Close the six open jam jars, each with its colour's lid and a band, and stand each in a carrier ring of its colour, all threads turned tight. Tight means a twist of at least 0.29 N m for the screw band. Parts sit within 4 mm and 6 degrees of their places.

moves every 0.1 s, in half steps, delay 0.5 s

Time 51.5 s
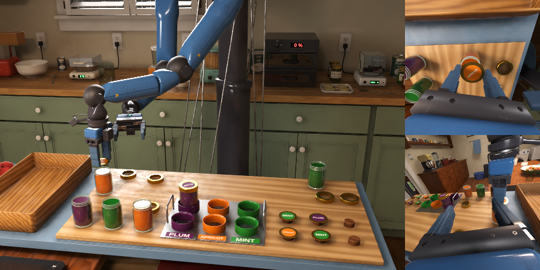C521 R433638607511517402401500489086e458606734 L412654585500600500537500593052e479582627

hold
L502502500500500500526
hold
hold
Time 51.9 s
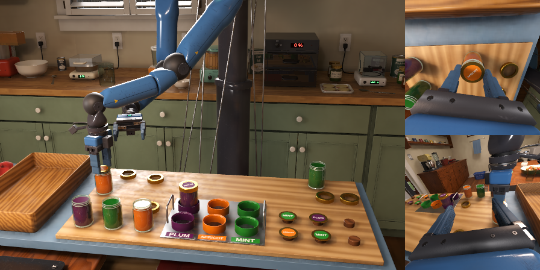C521 R433638606511517402401500489086e458606734 L412659583501600500537500593052e477579625

hold
hold
hold
hold
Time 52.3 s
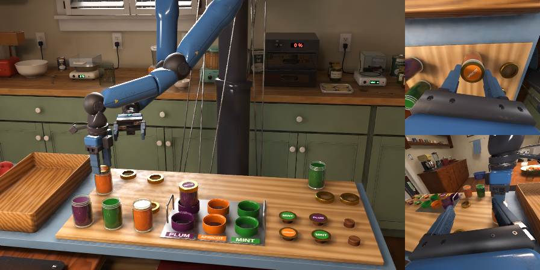C521 R433638607511517402401500489086e458606734 L412659584500600500537500593052e477580625

hold
R503500503 L501494502
R520500518500496500500 L507476514500496500500
R543500534500492500500 L517460531500490500500
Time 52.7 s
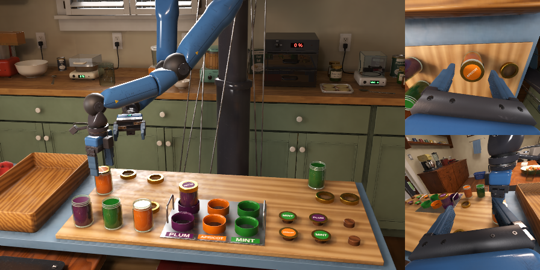C521 R433638607511517402401500489086e458606734 L413659584500600500537500593078e477580625

R562500549502490500500 L533464558500486500500
R572498559502488500500 L543476581500486500500
R579498563500486500500 L549492591500486500500
R579500563500486500500 L548510588500484500500
R576502560500486500500 L539538574500484498500
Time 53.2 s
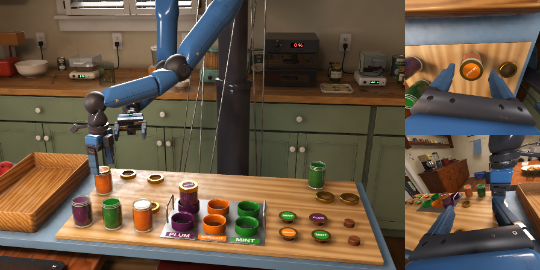C521 R435638608512518402401500488086e459606736 L413657585500600500536500593078e479582627

R572502557498486500500 L531562555502486499500
R566500550499488498500 L518570534502488499500
R555500543499490498500 L509566515500488500500
R543500534498492500500 L503552505500492500500
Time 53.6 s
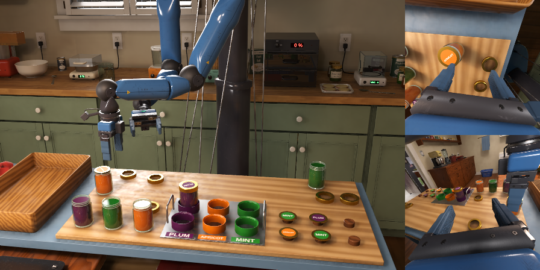C521 R450638620521519404402500479086e464606749 L421652600500600500526500597078e492594638

R532500527498494500500 L501538502500494500500
R517500515500496500500 L500518500
R505500503 L500506500
hold
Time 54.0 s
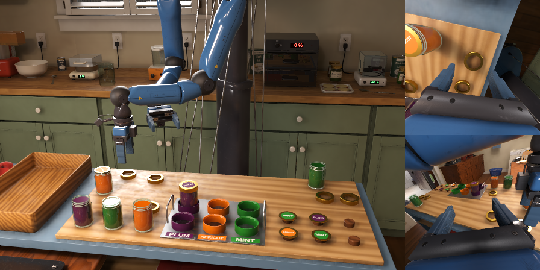C521 R466639633530518406405500470086e466604762 L428663613501600500515500599078e500599646

hold
R500500500
hold
hold
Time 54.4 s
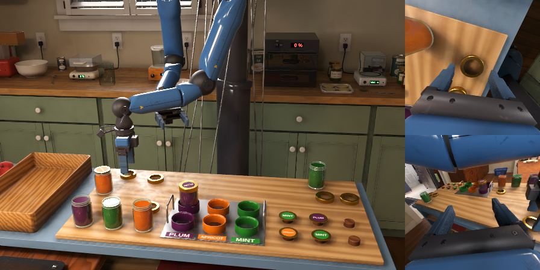C521 R473639639534518408406500466086e466602768 L428672614501600500510500600078e500599646

L500516500
L498534500
L499534498
L500526498
L500514500
hold
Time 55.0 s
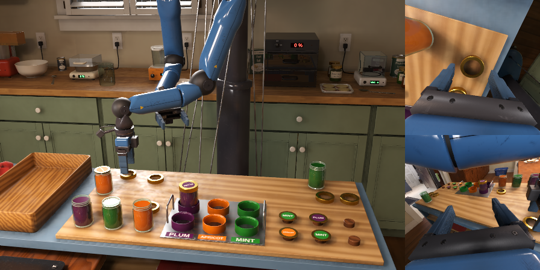C521 R473639639534518408406500465086e466602768 L428672613500600500510500600078e500599646

hold
hold
L502500500500500500460
L500500500500500500460
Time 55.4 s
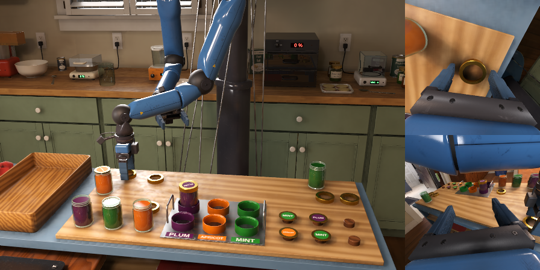C521 R473639639534518408406500465086e466602768 L428679613501600500510500600078e498598645

L500500500500500500460
hold
hold
L500498500500500500460
L500498500500500500490
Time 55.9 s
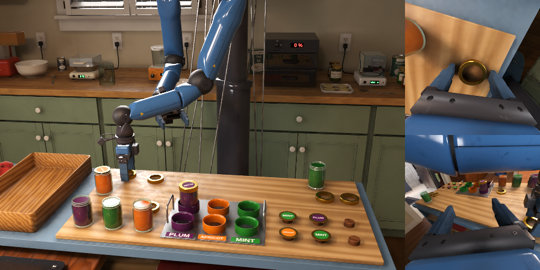C521 R473639639534518408406500465086e466602768 L428679613500600500510500600078e498598645

L500500500500500500490
L500496500500500500490
L500472500500494502500
L500442500500486500500
